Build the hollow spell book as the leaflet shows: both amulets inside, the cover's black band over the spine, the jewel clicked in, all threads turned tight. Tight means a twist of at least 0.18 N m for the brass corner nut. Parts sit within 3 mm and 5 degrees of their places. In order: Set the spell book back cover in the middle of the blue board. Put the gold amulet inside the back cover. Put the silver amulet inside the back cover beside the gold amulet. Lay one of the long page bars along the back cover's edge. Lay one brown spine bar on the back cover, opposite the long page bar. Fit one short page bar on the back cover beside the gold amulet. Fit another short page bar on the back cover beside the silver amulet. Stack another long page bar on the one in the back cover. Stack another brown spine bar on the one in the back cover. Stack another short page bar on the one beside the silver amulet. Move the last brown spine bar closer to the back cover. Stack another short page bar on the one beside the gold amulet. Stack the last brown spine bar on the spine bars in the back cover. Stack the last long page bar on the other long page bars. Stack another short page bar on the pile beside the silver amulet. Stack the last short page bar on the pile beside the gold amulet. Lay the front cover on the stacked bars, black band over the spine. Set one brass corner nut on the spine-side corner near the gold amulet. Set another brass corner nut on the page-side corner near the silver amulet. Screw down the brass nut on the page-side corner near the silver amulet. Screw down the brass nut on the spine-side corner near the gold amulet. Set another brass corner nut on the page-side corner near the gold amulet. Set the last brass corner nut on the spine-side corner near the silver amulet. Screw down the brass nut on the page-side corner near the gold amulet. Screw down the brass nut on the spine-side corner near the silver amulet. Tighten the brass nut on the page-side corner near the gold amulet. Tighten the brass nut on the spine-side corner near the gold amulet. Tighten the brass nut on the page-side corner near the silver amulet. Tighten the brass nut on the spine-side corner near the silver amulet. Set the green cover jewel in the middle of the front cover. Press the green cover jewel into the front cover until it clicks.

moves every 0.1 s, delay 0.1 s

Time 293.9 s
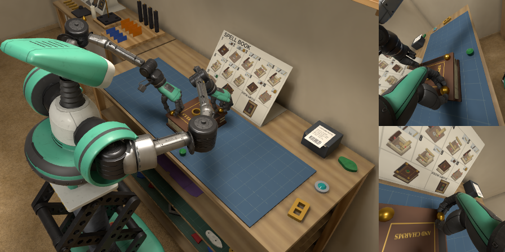C545 R538748526501600498599500517018t516531624i524564625m506565625r490543556l478541551e513696437 L485748522500600502410499543019t514469624i524436625m506436624r490457556l478458551e388676561

R499499500499529499500t500503500i500499500m500498500 L499501500499529500500t500497499i500501500m500501500
R499499499499521499500t500499500i500501500m500501500 L499501499500521500500t501500500i500499500m500499500
R499499499500505500500i500501500m500501500 L500500499500506500500t500501500i500499500m500498500
R499499499500490500500t500498500i500501500 L500500499500491500500i500499500
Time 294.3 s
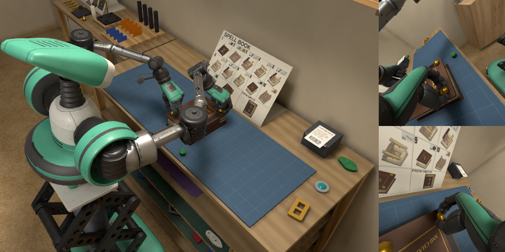C545 R538749526500600498597499475020t516531624i524565625m506567625r490543556l478541551e506697448 L485748522502600501435500576020t515470624i524435625m506435625r490457556l478458551e390688562

R500499499500476500500 L499500499501476500500i500499500
R500500499500466501500t500499500m500500499e520496469 L499500499501466500500
R500500499500462501500 L500499499500462500500m500501500
R500499499500461500500 L500499499500462500500
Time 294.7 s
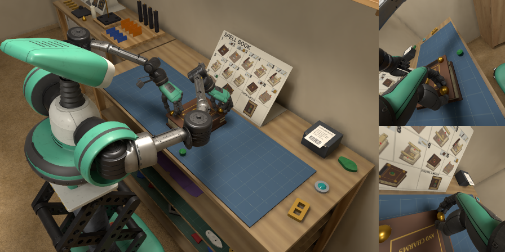C545 R538749526500600497600500505023t516529624i524566625m506567625r490543556l478541551e511696440 L485748522501600502415500553023t515471624i524434625m506433625r490457556l478458551e387684562

R500500499500461500500 L500500499500462500500e504498499
R500500500501459501500 L501500500500459500500i500501500
R499500500501455501500e510500471 L501500500500454500500
R500499500501453501500 L501498500500451499500
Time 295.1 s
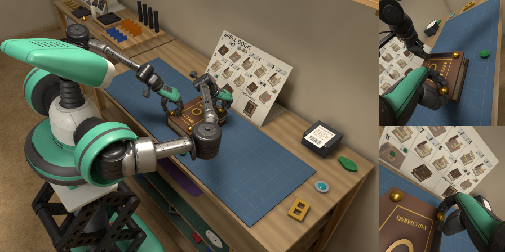C545 R538749526502600497585500553023t516529624i524566625m506568624r490543556l478541551e517697426 L484749521499600502400499507023t515471624i524434625m506433625r490457556l478458551e388682562

R501498499501453501500t500499500m500499501r500499502l500499501 L500499500501452499500e536498491
R501498500501454501500t500498500r500498504l500500503 L501499500501454500500
R501499501501456501500r500498504l500500503 L501499500500455501500
R501500501501457501500r500500502l500500502 L500500500500455501500e540503484
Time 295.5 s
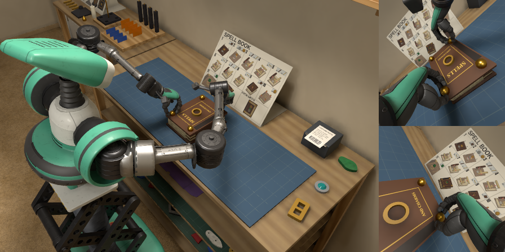C545 R538748526503600499524501597024t516528624i524566625m506567625r490542558l478541552e519698420 L485748522499600501424500435023t515472624i524434625m506434625r490457556l478458551e401682558

R500500501501455500500r500500501 L500501501500454501500
R500500500500452500500t499500500r500499503l501499503 L500500500500452501500t500501500i499500500m500499500r500501502l500501502e537501479
R500499501500458500500t499502500r500499506l501498506 L500500500500458501500t501500500i499499500r500503511l501503509e531491479
R499499501501470500500t499506499i499498500m500498499r500499504l501499504 L499500500501471501500t501495499i499501500m500501500r500503509l501502508e523486482
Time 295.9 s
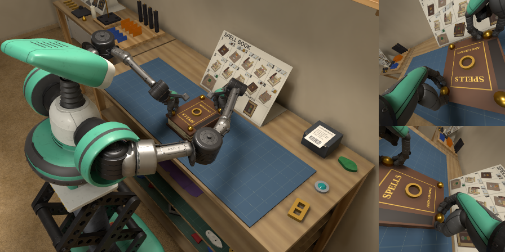C545 R538749526502600500467500594026t516526624i524566625m506567625r490542560l478541554e515702430 L485748521499600499473499404023t514472624i524434625m506434625r490457556l478458551e417684551

R499500500500488500500t500511497i499496499m500496498r500500499l500500499 L499500500501488501500t501491498i499504499m500504499r500501504l501501503
R499499500499505500500t500513497i499495499m500495498l501500497 L499498500500505501500t501488497i500505499m500505499r500500497l501499497
R500499500499523499500m500496499r500500497l501501497 L499499500499523500500l501499497e486491508
R500499500500539499500m500495499r500500497l501501498 L499499500500539500500i500505499r500500497l501499498
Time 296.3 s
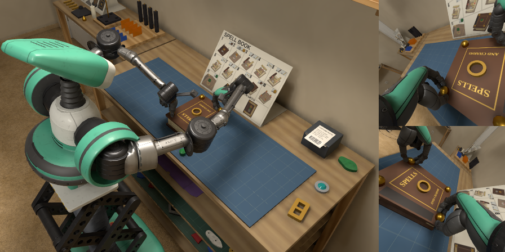C545 R538749526501600501440499580020t515529624i523563625m506565624r490540562l479539557e512701437 L485748521498600500503500400020t515470624i523435625m506435625r490460563l479461557e422680547

R499498499500546499500l500500498 L499499499500546500500r500499497l500500498
R498499499500546500500i499496499m500494498r500500497l500500498e511490469 L499499499500546500500t500491498l500500498
R499499500500544500500t502509498l500500498 L499499500500545500500m500505498r500499497l500500498
R499500500500544500500r500501497l500501498 L499499500500544500500
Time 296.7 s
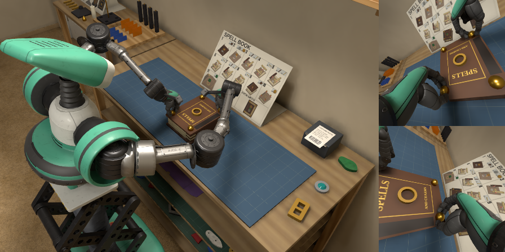C545 R539749526502600500498501600019t514530624i523563625m506565625r490540559l479540554e518700422 L485748522498600501445500417019t516469624i524435625m506435625r490459559l479460554e409676554

R499500500500545500500 L500499500500545500500r500499498l500499498
R499500499500547499500 L500499499499547500500
R500500499499549499500t503508498r499501499l500501499 L499499499499548500500
R500499500499547499500 L499500500500545500500i499504499m500504499r500499499l500499499e478499504
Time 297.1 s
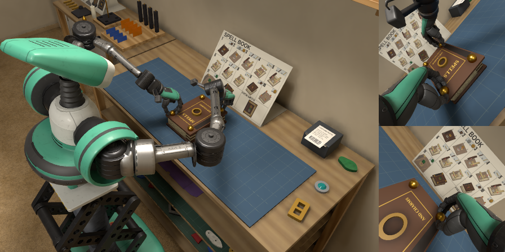C545 R538749526501600499559500580019t514531624i523563625m506565625r490541557l479541552e518696421 L485748522498600502405499469019t516470624i524436625m506436625r490458557l478459552e394678560

R500499500499542499500 L500500500500541499500
R500499500499539499500 L500499500499538499500
R500499500498538499500 L500499500499538499500
R500499500498538500500e481498536 L500499500500538499500e504524501
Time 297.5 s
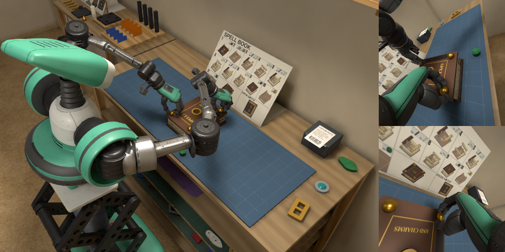C545 R538749526501600499593500536019t515531624i523563625m506565625r490542556l478542551e515696433 L485749522500600502403499524019t516470624i524436625m506436625r490458556l478458551e387678561

R500499499499536500500t501506498i500497499m500496498r500501500 L500499499500536500500t499494498i499503499m500503499e507533502
R499499499499529499500t500502500i500499500m500499500 L500499499500529500500t500498500i500501500m500501500
R499499499499521499500t500499500i500501500m500501500r500499500 L500499499500521500500t500501500i500499500m500499500
R499498499499511500500t500499500i500502500m500501500r500499500 L500499499500511500500t500501500i500499500m500498500
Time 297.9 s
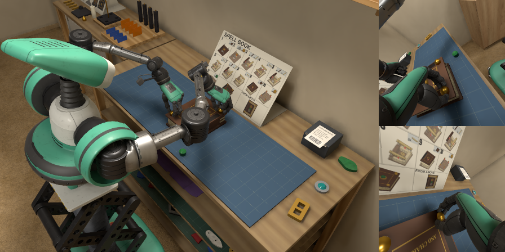C545 R538749527500600498599500485019t516530624i524563625m506565625r490542556l478542551e507696446 L485748522501600502428500569020t516470624i524436625m506436625r490457556l478458551e389688562

Rt500498500m500501500 L499500499500504500500t499501500i500498500
R499499499t500499500 Li500499500
hold
Ri499499500
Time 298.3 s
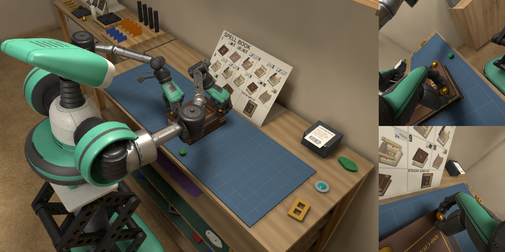C545 R538748526500600498596500471024t515528624i524566625m506567625r490541556l478542551e505696449 L485748522502600501438500579024t516473624i524433625m506434625r490457556l478458551e391690562

hold
R500499500500495500500 L500500500500495500500
R500499500500488500500 L500500500500488500500
R500500500500478500500 L500499500500478500500
R500500499500468500500i500498499 L499499499500468500500r500500501l500500501
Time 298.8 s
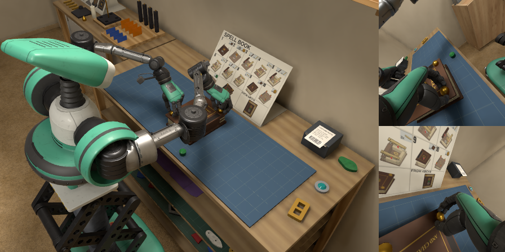C545 R538748526500600497597500476024t515528624i523566625m506567625r490541556l478542551e506696447 L485748522502600501434500576024t516473624i524434625m506433625r490457556l478458551e390689562

R500499499500462500500i500499500e521497464 L500499499500462500500t500501500r500500503l501502503
R499499499500461500500 L500499499500461500500r500500503l501502503
R500500499500461500500m500499500 L500500499500461500500r500500503l501501503e500507500
R500501500501460501500 L500500500500459500500m500499500r500500503l500501504
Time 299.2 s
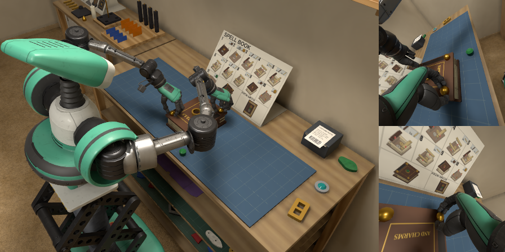C545 R538748526502600497595499530024t515528624i523566625m506567625r490541556l478542551e514696434 L485748522500600502405499531025t516473624i524433625m506433625r490458559l478460553e386684562

R500500500501455501500 L500500501501453500500
R500500499500451501500e508502473 L501499500501450500500r500500502l500500502
R501500499500452501500 L502499499501451500500r500501501
R501500499501454501500i500501500 L501500500501453500500r500501501l501500501
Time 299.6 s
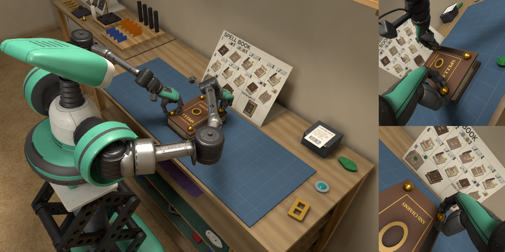C545 R538748526503600498557500582023t515528624i523565625m506567625r490541556l478542551e518696421 L484748522499600502406499466026t516473624i524433625m506433625r490458562l478461557e392688561

R500500500501455501500 L500500501501455500500t499500500r500501502e541500486
R500500500501456501500 L499500500500456500500i500499500l500500501e539498484
R500500500501455500500 L500499500500454501500r500500502l500500501e540500481
R501500500500453500500 L500500499500452502500r500501502e541491477
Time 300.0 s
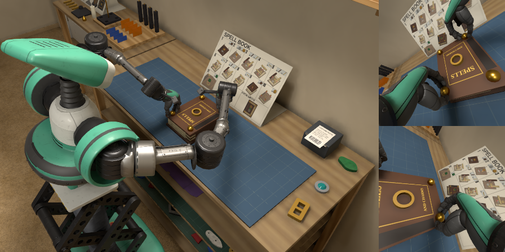C545 R538749526503600500493500600024t515528624i523566625m506567625r490541556l478542551e518700421 L485748522499600500448500415026t515473624i524433625m506432625r490459564l479461558e408688556

R500500501500457500500r500499510l501497508 L500501499501458502500t500496500i500505500m500505500r500501502l501500501e534481478
R499499501501469500500t500505499i500497499m500498499r500499509 L500499500501469501500t501495499i500502499m500502499r500501501e523484483
Rt500510498i500495499m500496499r500500504l501499504 Lt501491498i499504499m500503499r500500498l500500498
R499499500499504500500t500512497i500495499m500495499r500500497l501501498 L499499500500504500500t501488497i499503499m500503498r500500497
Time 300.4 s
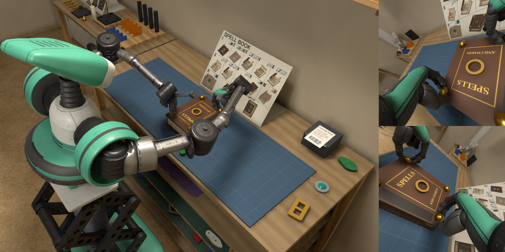C545 R538749526502600503439499579024t516527624i523566625m506566625r490540564l479539557e512700437 L485749521498600500504500400022t515472624i524435625m506435625r490460566l479461559e422684548

R499499500499521500500m500496499r500500497 L499499501500522500500t501490497i499504499l501500497
R500499499499537499500t501510497i500497499m500494498r500500497l500500498 L499499501500537500500i499505499m500505499r500500497l501499498
R500499499500545499500r500500497l500500498 L499499500500545500500r500500497l501499498e468489518
R499499500501546500500i499496499l500500498 L499499499500546500500t500491498l500500498
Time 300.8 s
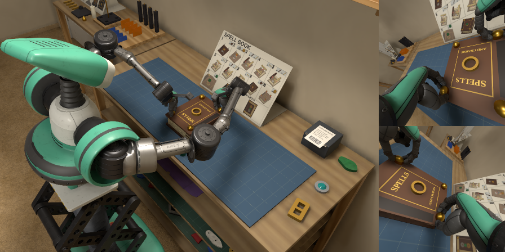C545 R538749526502600501462500593019t515531624i524563625m506565625r490540561l479540555e516701428 L485749522498600500478500403020t516470624i523435625m506435624r490460563l479460556e417682551

R499499500501545500500r500501497l500501498 L499499499500545500500i500505499r500500497l500500498
R499499500500545500500 L500499499499545500500e462497514
R500498500500545500500 L500499499499545500500t499491498r500499497l500499498
R500498500500547499500t502509498r500501498l500501498 L499499499499546500500
